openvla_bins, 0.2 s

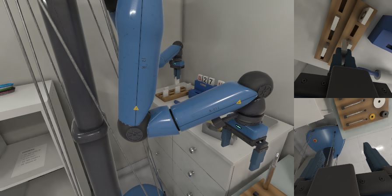R 286 172 482, 7 90 42, 34 37 -86, 94. L 228 -157 1172, 7 90 43, 66 28 -70, 11. Base. Camera 512, -7 -90 -42

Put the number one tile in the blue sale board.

128 128 128 128 128 128 255 140 132 116 124 85 108 0 128 128 128
